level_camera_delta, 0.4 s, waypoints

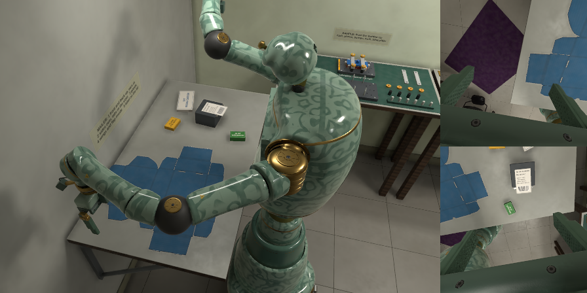R -25 622 1275, 0 100 0, 22 0 98, 110. L -334 850 555, 12 99 -8, 31 4 95, 110. Base. Camera 1145, 0 71 70, 100 -1 0

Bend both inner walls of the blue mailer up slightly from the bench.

R500500500500500500500 L571640528503500500500 B500500500
